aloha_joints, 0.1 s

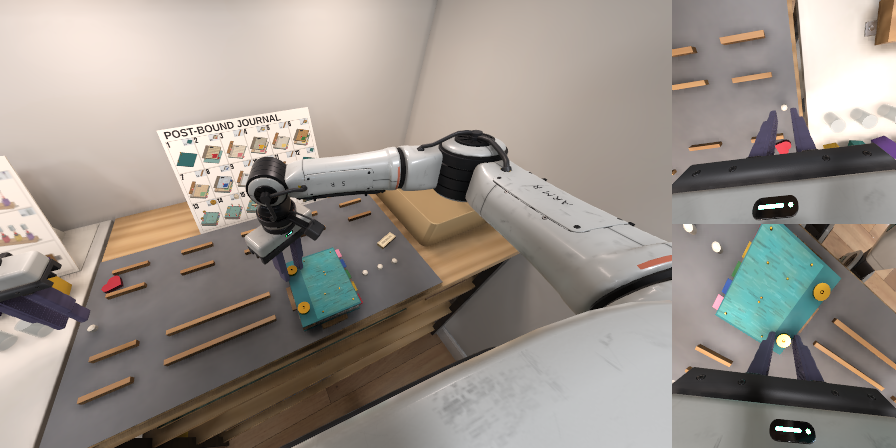R joints 82 17 -92 90 -98 85 -136, 456 -29 56, 1 1 -100, -49 87 0, 33. L joints 76 63 -79 87 -96 88 -153, 488 407 75, 0 0 -100, -5 100 0, 25. Torso joints 358. Base. Camera 145 -28 527, 64 -24 -73, -35 -94 0
[1.328, 1.098, -1.387, 1.519, -1.684, 1.531, -2.673, 0.20, 1.437, 0.294, -1.610, 1.567, -1.702, 1.484, -2.375, 0.26, 0.358, 0.000, 0.000, 0.000]

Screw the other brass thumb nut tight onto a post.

[1.328, 1.097, -1.387, 1.519, -1.684, 1.531, -2.674, 0.20, 1.451, 0.286, -1.628, 1.557, -1.686, 1.478, -2.795, 0.26, 0.358, 0.000, 0.000, 0.000]
